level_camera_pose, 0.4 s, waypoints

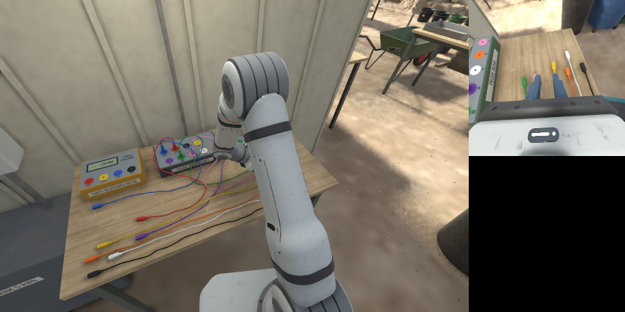R 131 632 567, 75 62 24, 31 -1 -95, 24. Base. Camera 732, 0 72 69, 100 0 0
R533658392575562524531499405024 B500500500

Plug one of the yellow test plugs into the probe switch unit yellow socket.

R534669391582551526529500404024
